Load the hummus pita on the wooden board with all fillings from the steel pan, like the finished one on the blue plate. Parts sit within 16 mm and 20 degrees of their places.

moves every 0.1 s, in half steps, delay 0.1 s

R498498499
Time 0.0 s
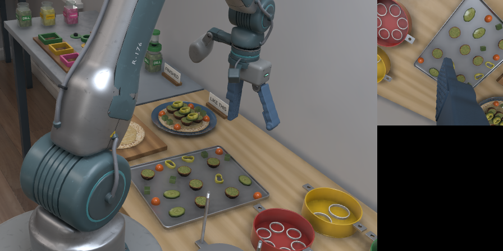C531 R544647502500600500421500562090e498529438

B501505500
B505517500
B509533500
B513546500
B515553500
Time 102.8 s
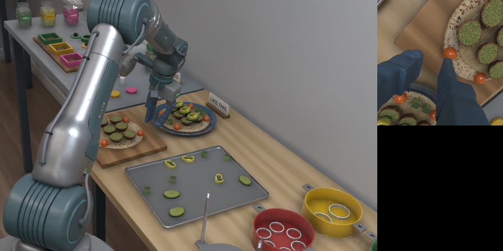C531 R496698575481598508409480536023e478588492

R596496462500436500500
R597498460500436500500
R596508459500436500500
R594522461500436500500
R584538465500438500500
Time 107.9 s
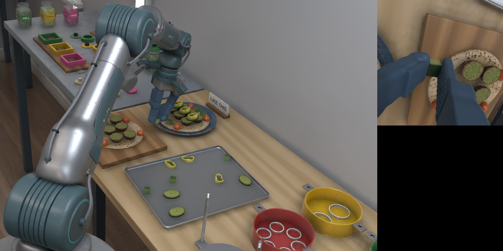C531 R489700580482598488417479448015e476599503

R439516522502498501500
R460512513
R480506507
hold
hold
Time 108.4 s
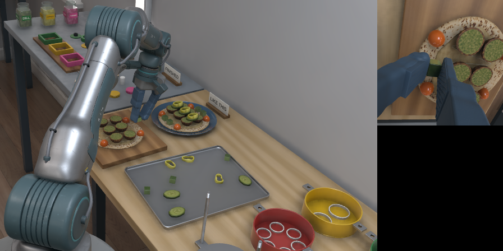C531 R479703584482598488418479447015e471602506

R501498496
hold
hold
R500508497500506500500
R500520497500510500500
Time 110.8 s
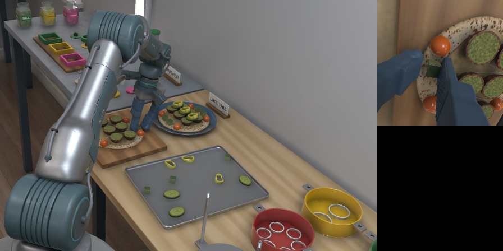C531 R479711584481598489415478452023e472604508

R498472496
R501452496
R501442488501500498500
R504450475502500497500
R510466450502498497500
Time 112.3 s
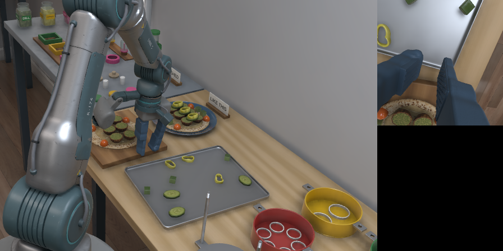C531 R490700530495600498415495447023e469569467

R518540409503498492500
R515542429502498494500
R510536453501498496500
R505522474
R500510487
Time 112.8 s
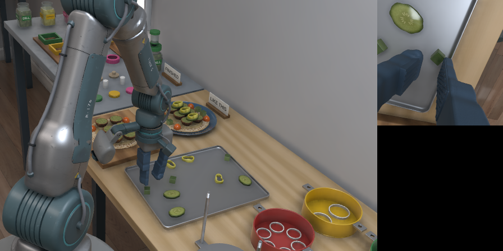C531 R493709514499600500416500446023e471567463

hold
hold
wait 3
R500498500
hold
hold
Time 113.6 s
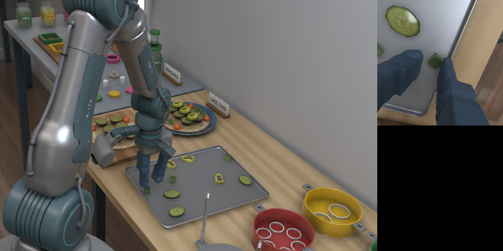C531 R493710514500600500416500446023e471567464

R498498499
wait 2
R497500498
R494504495500498500500
R492510494
R492516494
R494518495
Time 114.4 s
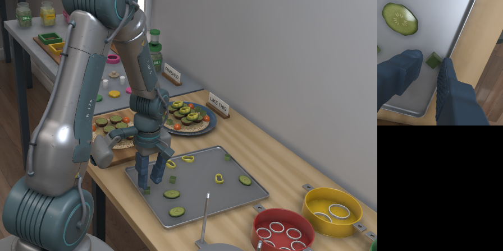C531 R492711514500600500417500445023e471568465

R498516499
R504508501
R511502506
R512498507
R512498507
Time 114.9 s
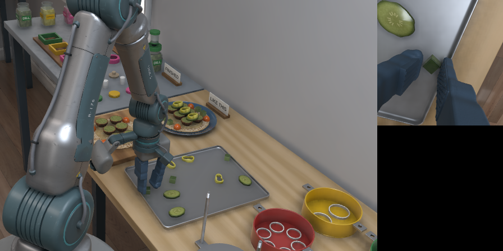C531 R493714514500600500417500445023e472569468

R512498507
R512498507
hold
hold
R498494496
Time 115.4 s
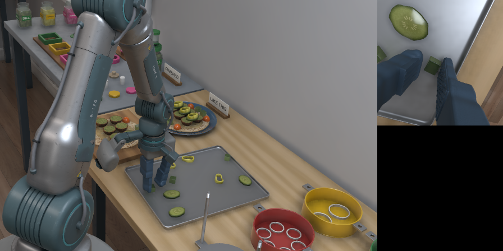C531 R496714516499600500417499445023e474570469

R498490496
R498482496
R497476498
R497478498494498508500
R497486498487498518500
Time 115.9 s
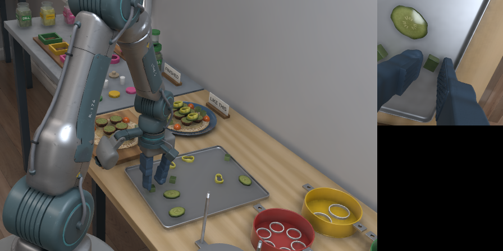C531 R495711516499600500417499445023e472569466

R500492497484500525500
R497492498484500525500
R495492496490500517500
hold
hold
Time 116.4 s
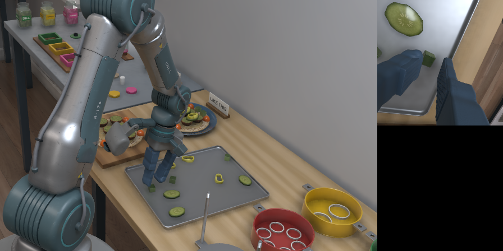C531 R494709516482598488419478445023e478572470

hold
R501498498
hold
hold
R502498497
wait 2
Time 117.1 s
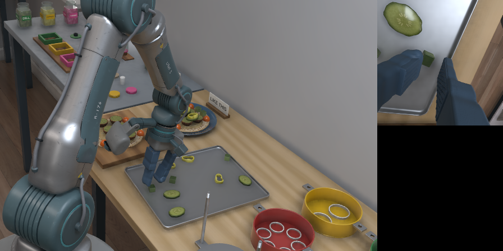C531 R495709515482598488419479445023e478572470

hold
R496502502500514500500
R496504505500528500500
R497510508500534500500
R498514506501532498500
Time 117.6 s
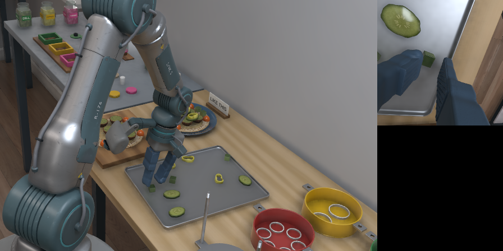C531 R494710516481598490413479456023e478572471

R498522503500520500500
R497524500500508500500
R500522500
R503514500
R501506498
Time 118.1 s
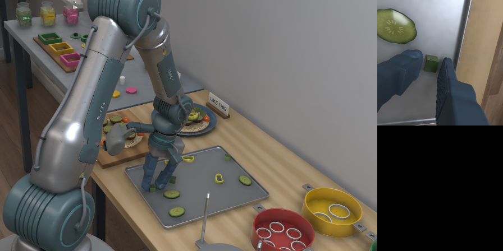C531 R494716517480598492408479467023e481575474

hold
hold
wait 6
R498498499500500500490
hold
hold
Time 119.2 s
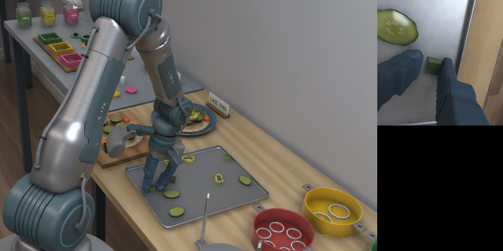C531 R494716518480598492408479467020e481575475

hold
R500494497
R500488497500500500496
R500476497
R500460497
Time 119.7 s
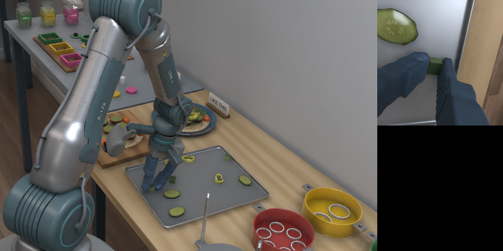C531 R494715517480598492408479467015e480574473

R497442508
R493426522500498500500
R487430548500494500500
R478448576500492500500
R472472601500490500500
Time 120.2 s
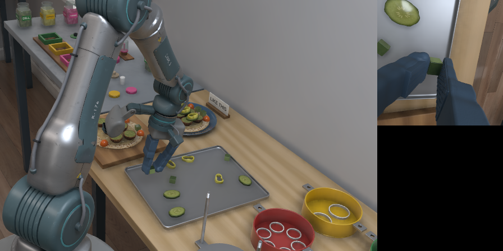C531 R493700524481598492409479464015e474571470

R469490612500490500500
R469498614502490501500
R469498614502492501500
R469498614502492501500
R468498613503490500500
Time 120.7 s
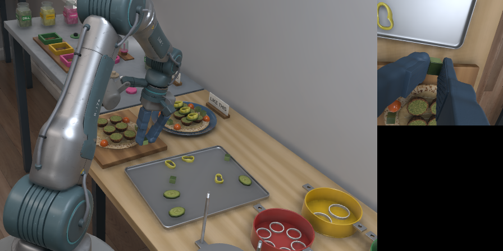C531 R485698553481598489412478458015e473582487

R471502613503490500500
R471504613503492500500
R472512604502492501500
R476516592503492502500
R481518568503492502500
